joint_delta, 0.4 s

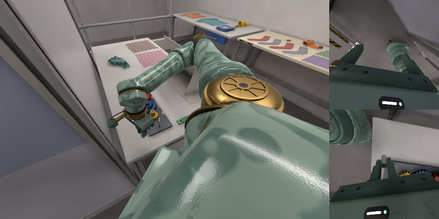R joints 90 69 -101 140 -134 97 145, 307 -260 945, -1 0 -100, 98 -22 -1, 17. L joints -12 133 6 111 146 -74 43, 410 389 1098, 0 -1 -100, 0 -100 1, 110. Torso joints 348. Base. Head -62 48. Camera 100 -69 1383, 31 -59 -74, -88 -47 0

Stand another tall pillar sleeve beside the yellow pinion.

R559633550495563565449492 L501500500501500500501500 B500500500
